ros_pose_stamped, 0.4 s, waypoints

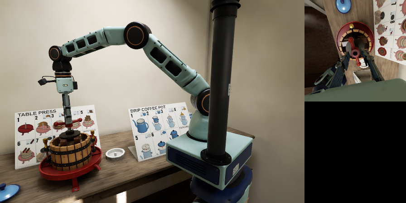R 503 387 278, 1 1 -100, 98 -18 0, 44. Base. Camera -274 579 481, 72 -67 -19, -68 -73 -1
pose: {position: {x: 0.5026, y: 0.3871, z: 0.2780}, orientation: {x: -0.767, y: -0.642, z: -0.004, w: 0.001}}
gripper: {position: 0.0436}
base: {forward: 0.0000, left: 0.0000, turn_left: 0.000}

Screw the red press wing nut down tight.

pose: {position: {x: 0.4898, y: 0.3619, z: 0.2933}, orientation: {x: -0.680, y: -0.733, z: -0.003, w: 0.003}}
gripper: {position: 0.0000}
